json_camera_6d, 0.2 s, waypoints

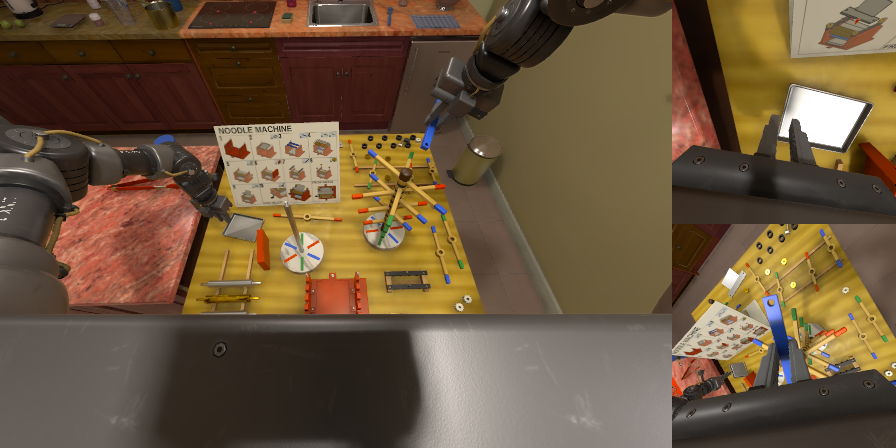R 223 -231 505, -18 16 97, 92 39 11, 15. L -410 -19 823, 0 50 86, 97 19 -11, 16. Base. Head 0 60. Camera 752, 0 -50 -87
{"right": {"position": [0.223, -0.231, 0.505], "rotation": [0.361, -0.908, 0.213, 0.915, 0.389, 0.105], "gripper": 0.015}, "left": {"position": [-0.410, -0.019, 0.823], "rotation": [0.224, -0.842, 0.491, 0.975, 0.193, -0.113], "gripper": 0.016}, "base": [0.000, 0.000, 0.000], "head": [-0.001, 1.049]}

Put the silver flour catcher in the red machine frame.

{"right": {"position": [0.223, -0.231, 0.505], "rotation": [0.361, -0.908, 0.214, 0.915, 0.389, 0.105], "gripper": 0.000}, "left": {"position": [-0.411, -0.006, 0.846], "rotation": [0.224, -0.842, 0.490, 0.975, 0.194, -0.111], "gripper": 0.016}, "base": [0.000, 0.000, 0.000], "head": [0.001, 1.048]}
